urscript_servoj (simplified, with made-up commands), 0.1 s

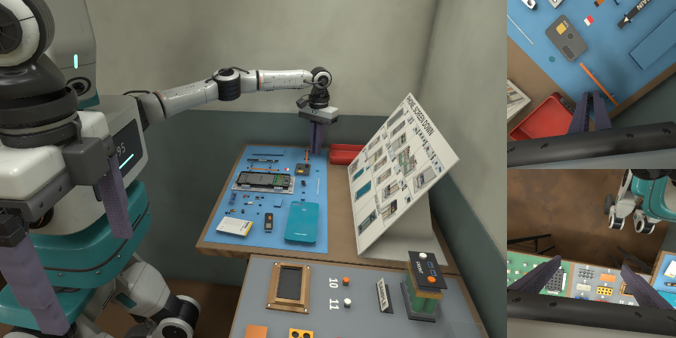R joints 10 134 22 108 -37 101 -152, 292 -330 285, 0 0 -100, 0 100 0, 128. L joints 99 45 -107 33 -78 90 -138, 569 532 22, 0 0 -100, -82 57 0, 9. Torso joints 247. Base. Camera 522 -582 568, -14 86 -49, 99 14 -3
right: servoj([0.1741, 2.3417, 0.3806, 1.8828, -0.6465, 1.7636, -2.6451])
right: rq_move(0)
left: servoj([1.7260, 0.7851, -1.8683, 0.5806, -1.3563, 1.5627, -2.4018])
left: rq_move(236)
set_torso([0.247])
set_base([0.000, 0.000, 0.0000])

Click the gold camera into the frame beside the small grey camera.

left: servoj([1.7599, 0.8284, -1.8732, 0.7031, -1.3665, 1.5664, -2.2903])
left: rq_move(237)
set_base([0.000, 0.000, -0.0003])
